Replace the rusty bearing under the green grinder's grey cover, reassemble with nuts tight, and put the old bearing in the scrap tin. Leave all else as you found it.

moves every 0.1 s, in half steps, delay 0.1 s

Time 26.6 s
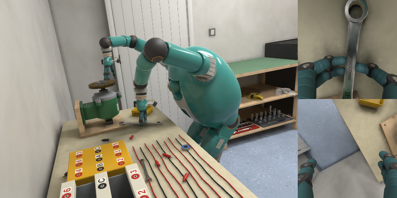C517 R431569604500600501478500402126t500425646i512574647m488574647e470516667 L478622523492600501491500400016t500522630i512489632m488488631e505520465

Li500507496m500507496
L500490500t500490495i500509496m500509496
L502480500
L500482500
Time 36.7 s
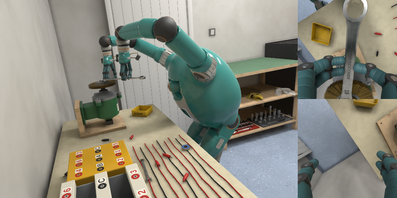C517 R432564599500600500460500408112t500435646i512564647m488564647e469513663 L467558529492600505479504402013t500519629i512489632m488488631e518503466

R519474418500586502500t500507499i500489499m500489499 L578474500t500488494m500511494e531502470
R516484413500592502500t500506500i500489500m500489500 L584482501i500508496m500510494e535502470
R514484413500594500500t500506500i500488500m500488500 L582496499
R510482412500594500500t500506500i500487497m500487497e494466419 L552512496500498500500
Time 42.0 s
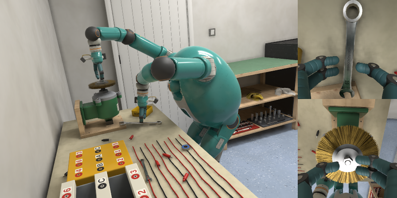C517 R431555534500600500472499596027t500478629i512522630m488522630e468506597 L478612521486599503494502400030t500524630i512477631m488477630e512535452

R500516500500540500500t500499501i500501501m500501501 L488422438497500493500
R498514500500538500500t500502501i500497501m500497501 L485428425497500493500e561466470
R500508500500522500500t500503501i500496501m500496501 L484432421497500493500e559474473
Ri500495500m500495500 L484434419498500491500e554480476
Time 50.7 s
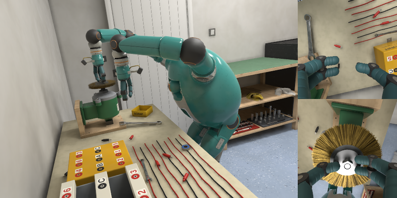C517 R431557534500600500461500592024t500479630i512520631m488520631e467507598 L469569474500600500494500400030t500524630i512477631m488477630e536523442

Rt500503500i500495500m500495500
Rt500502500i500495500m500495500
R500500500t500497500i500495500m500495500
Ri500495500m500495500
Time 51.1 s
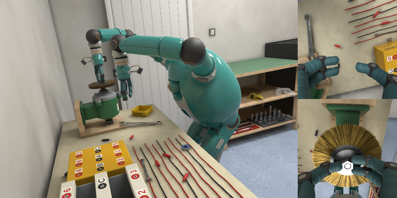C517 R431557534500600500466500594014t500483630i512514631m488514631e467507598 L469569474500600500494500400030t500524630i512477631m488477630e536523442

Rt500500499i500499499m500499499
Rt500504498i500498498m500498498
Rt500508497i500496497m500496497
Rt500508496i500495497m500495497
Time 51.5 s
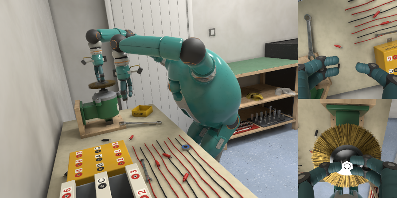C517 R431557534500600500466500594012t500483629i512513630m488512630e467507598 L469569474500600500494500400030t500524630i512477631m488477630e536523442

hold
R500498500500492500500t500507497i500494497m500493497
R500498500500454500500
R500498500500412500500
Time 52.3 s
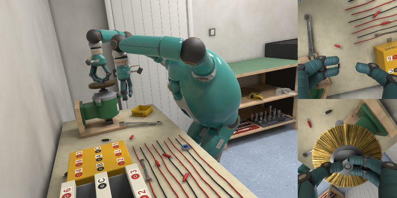C517 R431557534499600500403499525009t500485629i512511630m488511630e464510599 L469569474500600500494500400030t500524630i512477631m488477630e536523442

R500498500500388498500
R500498500500388498500
R500498500498388498500e491512504
R500498500498388500500
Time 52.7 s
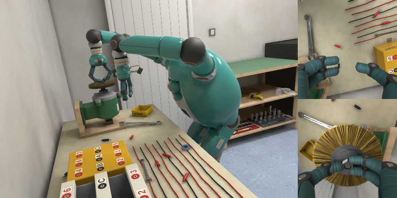C517 R431557534500600500411500454009t500485629i512511630m488511630e463512600 L469569474500600500494500400030t500524630i512477631m488477630e536523442

R500500500500388500500
R500500500500388498500e496510497
R500498500500388498500
R500498500500388500500
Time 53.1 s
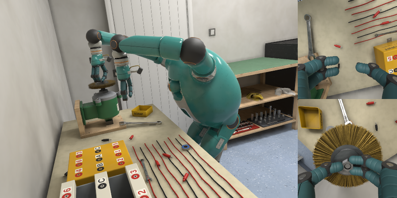C517 R431557534500600499475499403009t500485629i512511630m488511630e461515601 L469569474500600500494500400030t500524630i512477631m488477630e536523442

R500498498500388500500
R500498498500388498500e499508496
R500500498500388498500
R500498500500388500500
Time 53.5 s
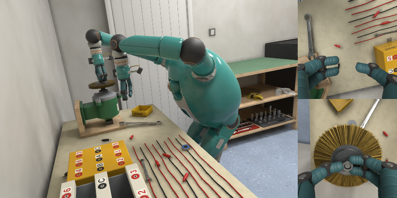C517 R431557534501600499564499423009t500485629i512511630m488511630e460518600 L469569474500600500494500400030t500524630i512477631m488477630e536523442

R500498500500388500500e498504498
R500498498500388500500
R500498498500390500500
R500500498500388498500
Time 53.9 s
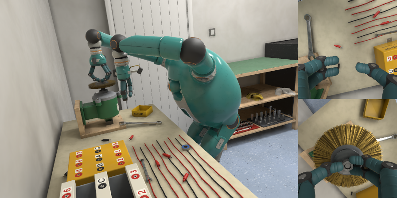C517 R431557534500600500599500485009t500485629i512511630m488511630e459519600 L469569474500600500494500400030t500524630i512477631m488477630e536523442

R500500498500388498500e501504496
R502498498500388500500
R502498498500388500500
R500498498500396498500t500505498i500496498m500495498
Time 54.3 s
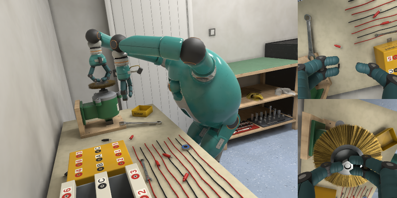C517 R431557534500600500571500571009t500485629i512511630m488511630e459521599 L469569474500600500494500400030t500524630i512477631m488477630e536523442

R500500498500434500500t500502499i500498499m500498499
R502500500500476500500t500499500i500501500m500501500
R500500500500496500500t500498500i500502500m500502500
Rt500497500i500503500m500503500
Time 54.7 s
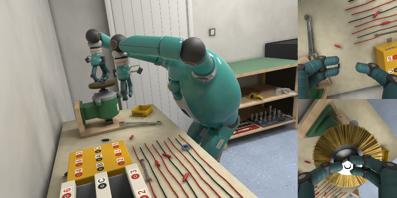C517 R431557534500600500547499588012t500483629i512513631m488512631e458522598 L469569474500600500494500400030t500524630i512477631m488477630e536523442

Rt500496500i500504500m500504500
Rt500493500i500509500m500510500
Rt500496500i500510499m500510499
Ri500507500m500507500
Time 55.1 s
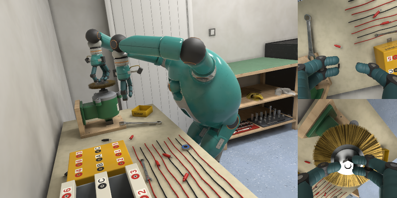C517 R431557534500600500547500588025t500478629i512520631m488520631e458522598 L469569474500600500494500400030t500524630i512477631m488477630e536523442

Ri500502500m500502500
hold
Rm500499500
Ri500499500
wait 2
R500498500500548500500e504490501
R500496500500596500500
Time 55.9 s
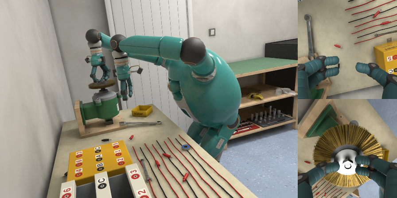C517 R431557534500600500551499586027t500477629i512522630m488522630e459522598 L469569474500600500494500400030t500524630i512477631m488477630e536523442

R500494500500616502500
R500498500500618502500e504490503
R500500500500616500500
R500500502500616500500
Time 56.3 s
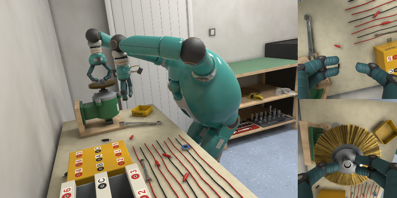C517 R431556534500600500598500518027t500477629i512522630m488522630e459520599 L469569474500600500494500400030t500524630i512477631m488477630e536523442

R500500500500618500500e504490503
R500500500500618502500
R500500500500616502500
R500500502500616500500e504488501
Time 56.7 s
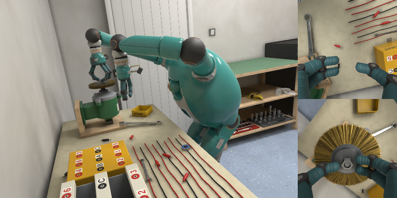C517 R431556534500600499584500445027t500477629i512522630m488522630e460518600 L469569474500600500494500400030t500524630i512477631m488477630e536523442

R500498500500616500500
R502498500500616500500e506486501
R502500500500616500500
R500500500500618502500e506486501
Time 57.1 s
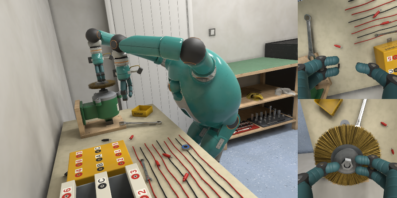C517 R431556534500600499512499401027t500477629i512522630m488522630e461516600 L469569474500600500494500400030t500524630i512477631m488477630e536523442

R500502500500618502500
R500500500500616500500e508486500
R500500500500616500500
R500500500500616500500
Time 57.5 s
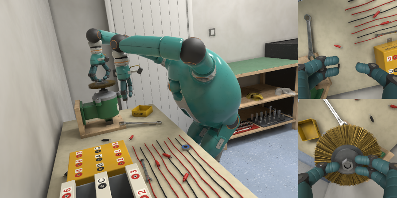C517 R431556534500600499424500435027t500477629i512522630m488522630e463512600 L469569474500600500494500400030t500524630i512477631m488477630e536523442

R500500500500616502500e509486498
R500500500500616502500
R500500500500616500500e509486494
R500502500500618500500
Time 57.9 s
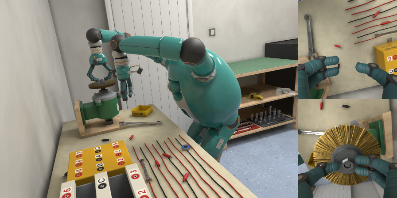C517 R431556534499600500400499505027t500477629i512522630m488522630e464511600 L469569474500600500494500400030t500524630i512477631m488477630e536523442

R500504500502618502500
R500504500502608502500t500504500i500496500m500496500e511486494
R500500500500568500500i500495500m500495500
R500500500t500504500i500495500
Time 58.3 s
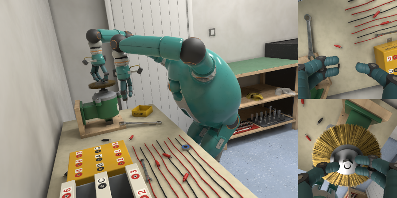C517 R431557534499600501444499583024t500479629i512520630m488520630e466507598 L469569474500600500494500400030t500524630i512477631m488477630e536523442

R500502500500504500500t500503500i500495500m500495500
Rt500503500i500495500m500495500
Ri500495500m500495500
Rt500503500i500495500m500495500
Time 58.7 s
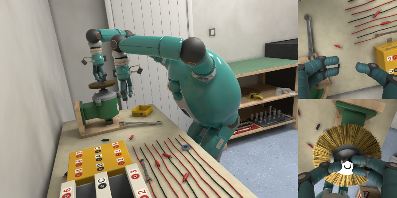C517 R431557534500600500448500585016t500482629i512515631m488515630e466507598 L469569474500600500494500400030t500524630i512477631m488477630e536523442

Rt500499500i500499500m500499500
Rt500502499i500498499m500499499
Rt500505496i500496497m500497497
R500500500500492500500t500507496i500495497m500495497
R500500500500452500500i500495497
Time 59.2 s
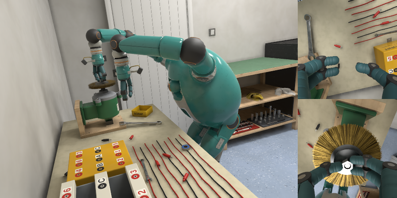C517 R431557534500600501446499584011t500484628i512512630m488513630e466507598 L469569474500600500494500400030t500524630i512477631m488477630e536523442

R500500500500408500500t500506498i500495498
R500498500500388498500t500504499m500496499e493512505
R500498500500384498500t500505498
R500500500500384498500m500495498e493510503
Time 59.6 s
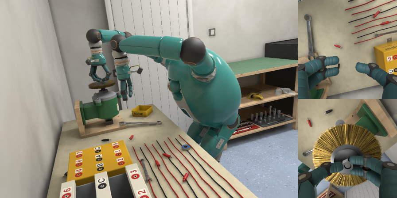C517 R431557534499600501403499523011t500484629i512512631m488513630e464510599 L469569474500600500494500400030t500524630i512477631m488477630e536523442

R500500500498382498500t500506497i500494497m500494497
R500500500498382498500t500507496
R500500500500384498500i500493497m500493497e492514500
R500500500500384500500
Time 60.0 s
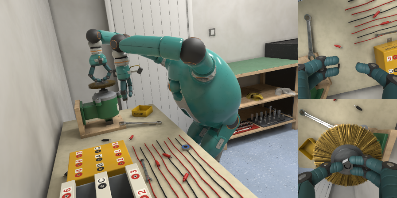C517 R431557534500600500420500440010t500484629i512512630m488512630e462513600 L469569474500600500494500400030t500524630i512477631m488477630e536523442

R500500498500384500500e494510501
R500500500500384498500
R500500500500382498500
R500500500500382498500e496510497
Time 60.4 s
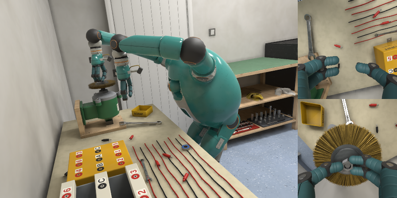C517 R431557534500600499494499400010t500485629i512511630m488511630e460516600 L469569474500600500494500400030t500524630i512477631m488477630e536523442

R500500498500384498500
R500500498500384500500
R500500500500382500500e495508497
R500500500500382498500
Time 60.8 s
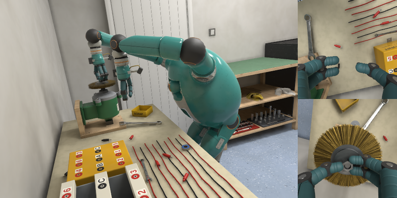C517 R431557534500600499573499431009t500485629i512511630m488511630e460518600 L469569474500600500494500400030t500524630i512477631m488477630e536523442

R500500498500384498500
R500500498500384500500e499506496
R500500498500382500500
R500498498500382500500
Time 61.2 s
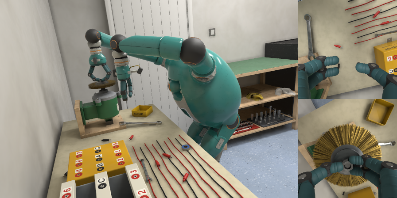C517 R431557534500600500600500500009t500485629i512511630m488511630e459520599 L469569474500600500494500400030t500524630i512477631m488477630e536523442

R500500498500382498500e499508496
R502500498500384498500
R502500498500392500500t500505498i500495498m500496498
R500500500500432500500t500502499i500498499m500499499
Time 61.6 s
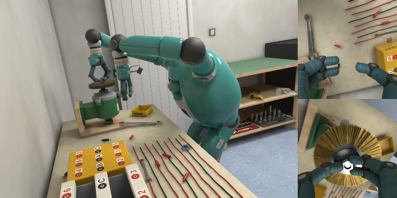C517 R431557534500600501557499582009t500485629i512511630m488511630e459522598 L469569474500600500494500400030t500524630i512477631m488477630e536523442

R500500500500474500500t500499500i500501500m500501500
Rt500498500i500502500m500502500
Rt500497500i500503500m500503500
Rt500496500i500504500m500504500
Rt500493500i500510500m500510500
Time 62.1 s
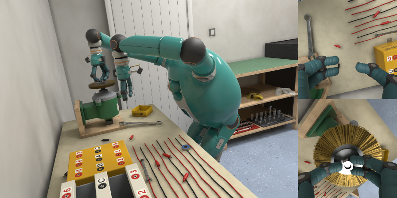C517 R431557534500600501547499588014t500482629i512513631m488513630e458522598 L469569474500600500494500400030t500524630i512477631m488477630e536523442

R500500500t500496500i500510499m500510500
Ri500507499m500506500
Ri500502500m500502500
Rm500499500
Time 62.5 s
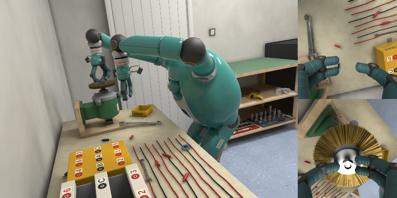C517 R431557534500600501547499588028t500477629i512523630m488522630e458523598 L469569474500600500494500400030t500524630i512477631m488477630e536523442

hold
Ri500499500
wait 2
R500498500500546500500e504490501
R500496500500592500500
R500494500500608500500
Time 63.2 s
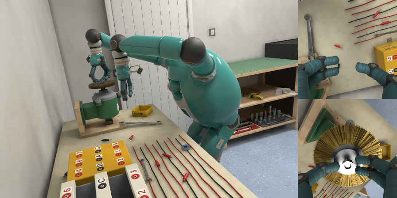C517 R431556534500600500573499568027t500477629i512522630m488522630e459521598 L469569474500600500494500400030t500524630i512477631m488477630e536523442

R500498500500608502500e504490503
R500500500500608502500
R500500502500608500500
R500500500500608500500e504490501
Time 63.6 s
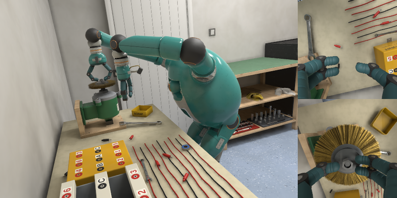C517 R431556534500600500600500504027t500477629i512522630m488522630e459520599 L469569474500600500494500400030t500524630i512477631m488477630e536523442

R500500500500608500500
R500500500500608502500
R500500502500608502500e503488505
R500500500500610500500
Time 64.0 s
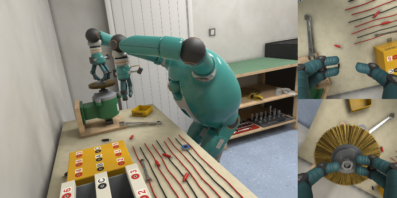C517 R431556534500600500572500430027t500477629i512522630m488522630e460518599 L469569474500600500494500400030t500524630i512477631m488477630e536523442

R502498500500610500500
R502500500500608500500e506486501
R500500500500608502500
R500500500500610502500
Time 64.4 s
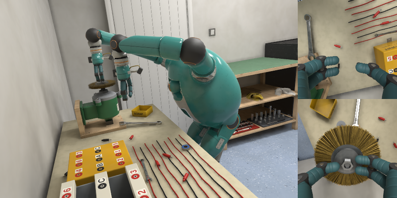C517 R431556534500600499488499401027t500477629i512522630m488522630e461515600 L469569474500600500494500400030t500524630i512477631m488477630e536523442

R500500500500610500500
R500500500500608500500e509486498
R500500500500608500500
R500500500500608502500
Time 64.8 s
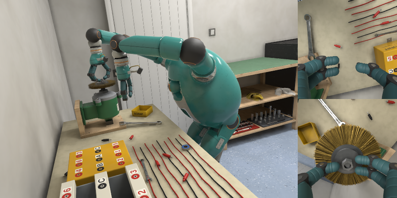C517 R431556534500600500419500441027t500477629i512522630m488522630e463513600 L469569474500600500494500400030t500524630i512477631m488477630e536523442

R500500500500608502500e507486497
R500500500500608500500
R500500500500608500500
R500502500500608500500e509486496
